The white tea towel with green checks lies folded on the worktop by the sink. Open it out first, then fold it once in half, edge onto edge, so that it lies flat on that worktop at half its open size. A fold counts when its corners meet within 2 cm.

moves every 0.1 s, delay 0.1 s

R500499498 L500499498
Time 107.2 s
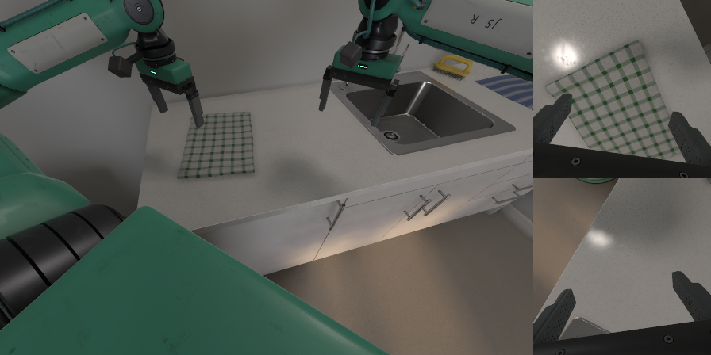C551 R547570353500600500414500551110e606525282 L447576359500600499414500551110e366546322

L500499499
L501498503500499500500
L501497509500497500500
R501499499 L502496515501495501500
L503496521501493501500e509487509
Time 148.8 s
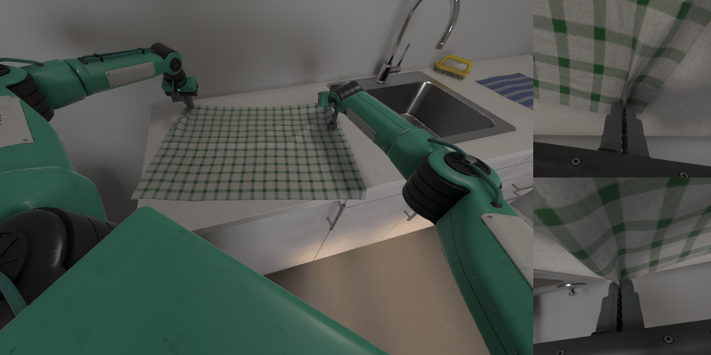C551 R560609438500553585400501500003e574569300 L423617438501594534400501500003e379551338

hold
hold
hold
R500498496500500500538 L500498499500500500537
hold
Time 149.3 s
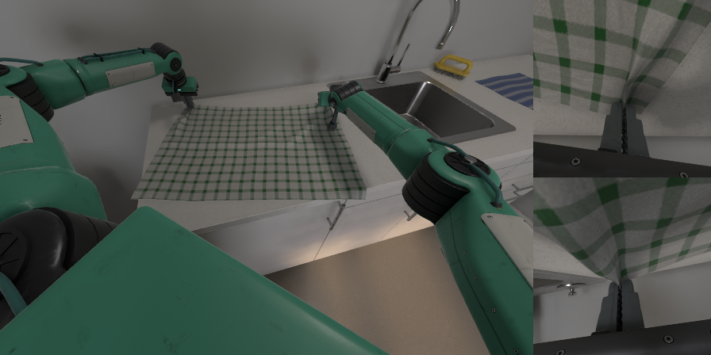C551 R560609438500553585400500500003e574569300 L424617438501594534400501500003e379551338

hold
hold
hold
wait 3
R500496496500502501493 L500496497500502501493
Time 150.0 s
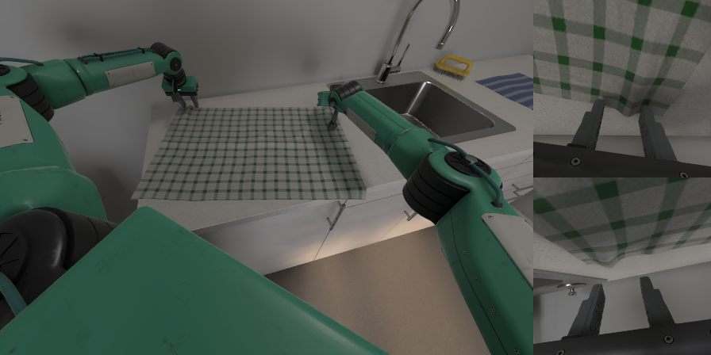C551 R560609438500553585400501500041e574569300 L424617438501594534400501500040e379551338

R501491494498505503500 L500491496499505501500
R502486492495508505500 L500485494498509501500
R502481490493511506500 L500481492498512502500
R501480488493513507505 L499480490498514503506
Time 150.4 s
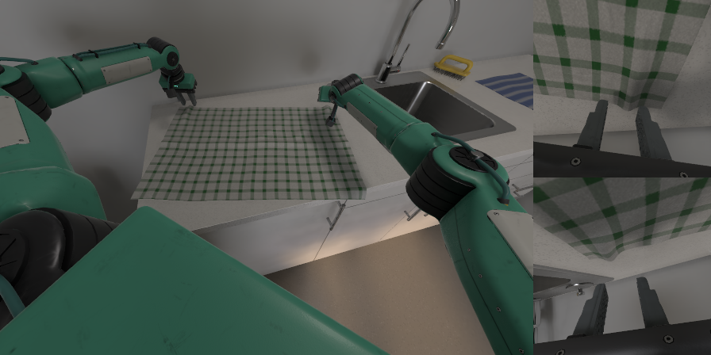C551 R561606437504557582400496508034e574566300 L423614437502595532400500508033e378550337

R502483486492514508500 L499481487497515503500
R504488485492514508500 L499485485497515503500
R504491484492514507500 L499490484497515503500
R504496482492514507500 L499493483497515503500
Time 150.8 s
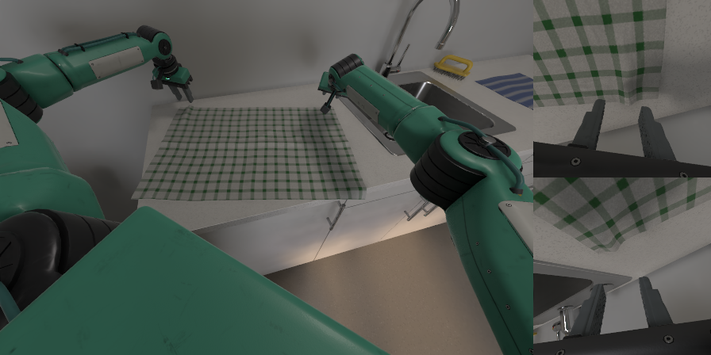C551 R562599432514568572406486532039e573560301 L423606431505596527406496533039e376550334

R505498480492514508500 L499495481497515503500
R506500479492514508500 L499497478497515503500
R505501478492513507500 L499498477497515502500
R505501477492513507500 L498498478498515502500
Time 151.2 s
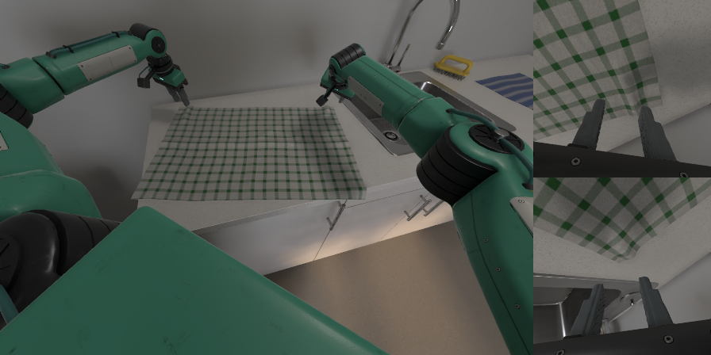C551 R564599424520578559417481553039e574556300 L422604423507597522416494554039e372551331

R505501478492514508500 L498498478498515503500
R505501478492514508500 L499499478497515503500
R504501478492514508500 L499499478497515503500
R505501477492514507500 L498498478497514503500
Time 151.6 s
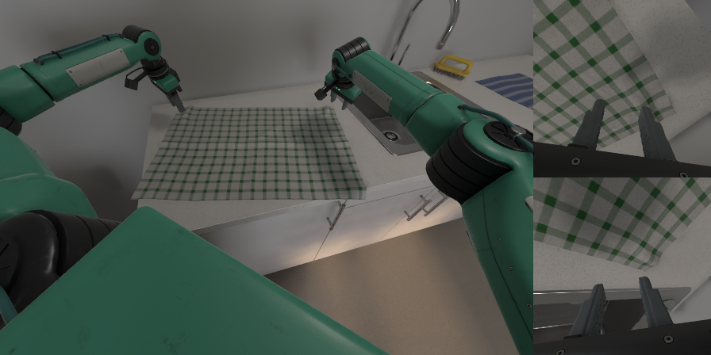C551 R565600417521586547431479569039e577555300 L421604415508598517430493571039e368554326

R504502477492513507500 L498498477497514503500
R504502478492513508500 L498498477497515503500
R504501478492514508500 L498498478497515503500
R504501478492514508500 L498499478497515502500
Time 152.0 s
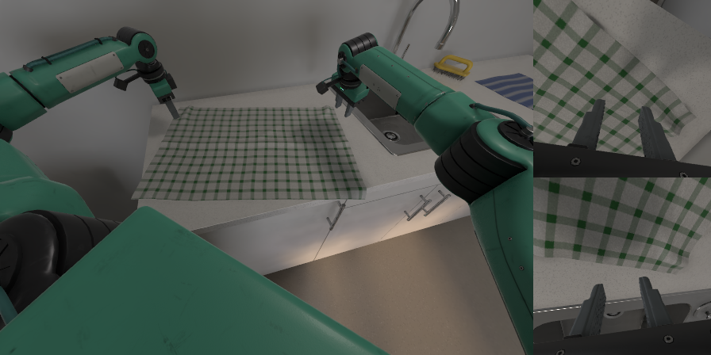C551 R567601407518594530452482586039e579554299 L420604405506599511450494587039e365556322

R503501478492514508500 L499499478497515502500
R503501478492514507500 L498498478497515503500
R504500478492513507500 L498498478497515503500
R504501478492513508500 L498499477497515503500
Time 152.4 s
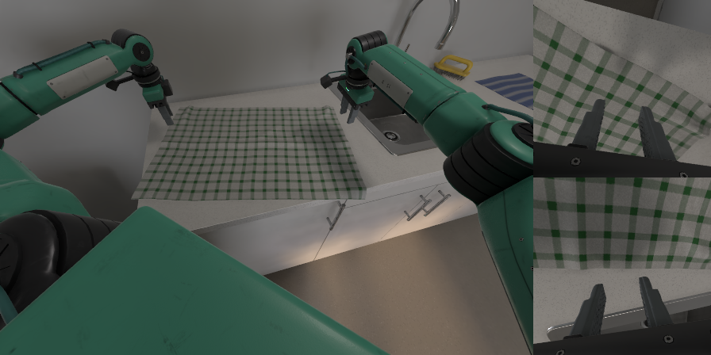C551 R568602398511598515474488596039e583554298 L419604395504600505472496596039e362558318

R503501478492514508500 L498498477497515503500
R502500480492512507500 L498498480497513502500
R502499484494509506500 L498499484498510502500
R501499490496506503500 L499499490499507501500
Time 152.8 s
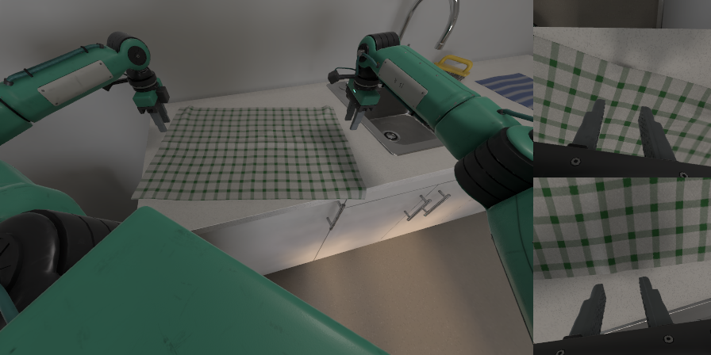C551 R569603390502600502494498600039e587555297 L418604387501600501493499600039e360559314

R501500495498503501500 L500498495
hold
R501499498
hold
hold
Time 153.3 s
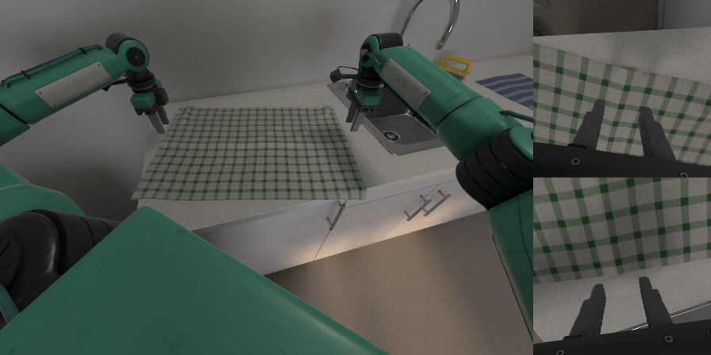C551 R569603388500600500498500600039e588556297 L418604385501600500497500600039e360560313

hold
R501499497
hold
hold
hold
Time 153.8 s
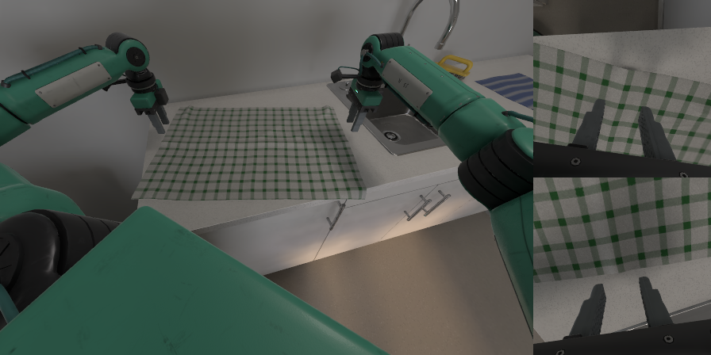C551 R570603388500600500498500600039e589556297 L418603385501600500497500600039e359560313

R498507497 L500507498500500501500
R497516496501501500500 L499517498500501501500e501503500
R496524495 L499525498e501504500
R494528494 L498528499500501500500e501502500
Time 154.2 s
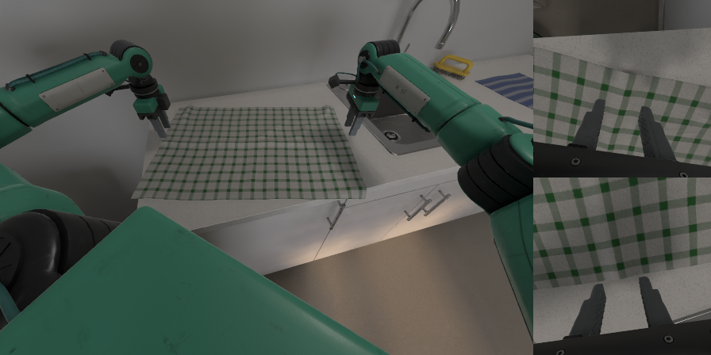C551 R569607387500600500499500600039e590558296 L417608385500600500498500600039e359560313

R495524495 L498524498e501500500
R498517497 L499517498500501500500e502501501
R500510497 L500510498
R500506498500501500500 L500506499
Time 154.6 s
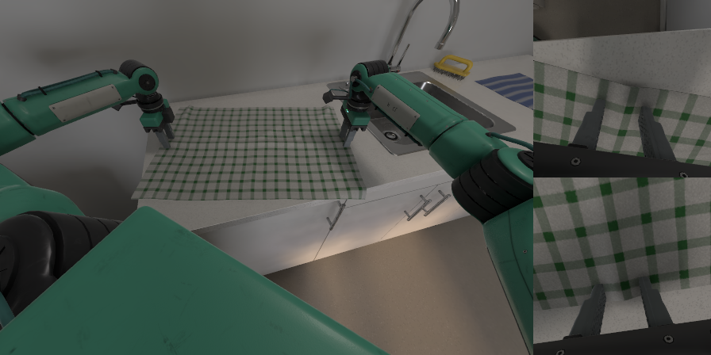C551 R567617386500600500499500600039e591564295 L417618385500600499499501600039e359561312

hold
hold
hold
R500501498501500500500
R500502498502500500493 L501501499500500500493
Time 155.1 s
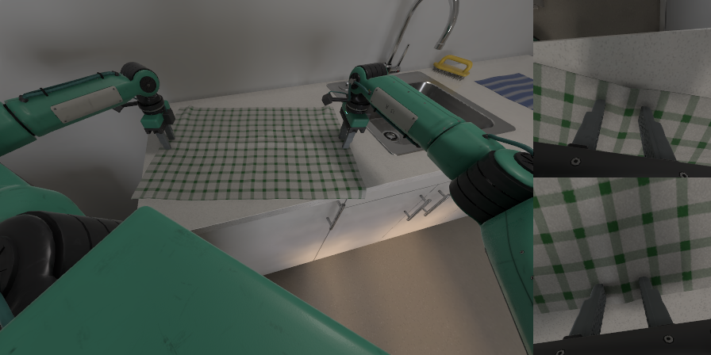C551 R567619386500600500499500600039e591565296 L417620385500600500499500600039e359561312

hold
L500501499500500500493
R500503499500500500493
L500501499500500500493
